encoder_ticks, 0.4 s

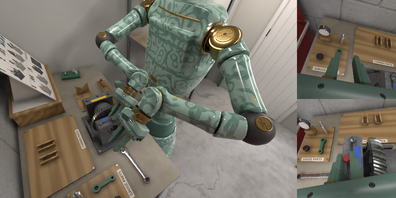R joints 71 1 -107 99 45 -100 -49, 438 94 995, 75 17 -64, 22 -98 0, 14. L joints 53 58 -69 123 47 -82 -87, 501 252 1052, 72 0 -70, 0 -100 0, 27. Torso joints 445. Base. Camera 588 489 1501, -48 -55 -68, -81 57 11
2856,2059,834,3177,2562,906,1496,14,2651,2706,1264,3444,2584,1112,1059,27,445,0,0,2048

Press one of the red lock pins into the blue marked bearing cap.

2849,2057,823,3158,2548,929,1491,0,2652,2705,1264,3441,2585,1114,1056,27,444,0,0,2048
